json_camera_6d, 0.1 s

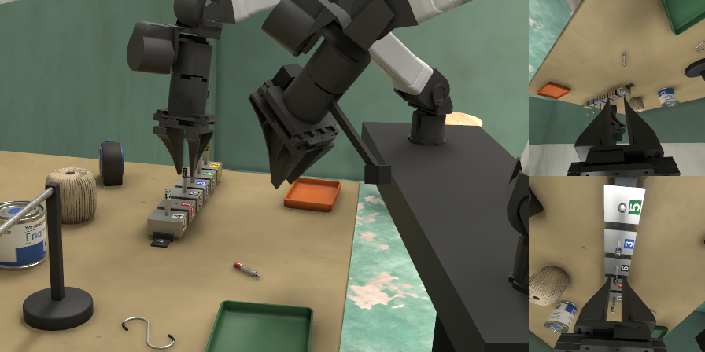R -122 -12 1234, -12 98 12, 98 14 -14, 18. L 27 2 998, -48 58 65, -69 20 -69, 24. Camera 461, 4 -95 -32
{"right": {"position": [-0.122, -0.012, 1.234], "rotation": [0.153, -0.102, 0.983, 0.980, 0.141, -0.137], "gripper": 0.018}, "left": {"position": [0.027, 0.002, 0.998], "rotation": [0.536, 0.787, -0.307, -0.694, 0.202, -0.691], "gripper": 0.024}}

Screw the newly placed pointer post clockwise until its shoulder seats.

{"right": {"position": [-0.122, -0.011, 1.233], "rotation": [-0.282, -0.137, 0.950, 0.958, 0.013, 0.286], "gripper": 0.018}, "left": {"position": [0.027, 0.002, 0.999], "rotation": [0.534, 0.788, -0.307, -0.695, 0.202, -0.690], "gripper": 0.024}}
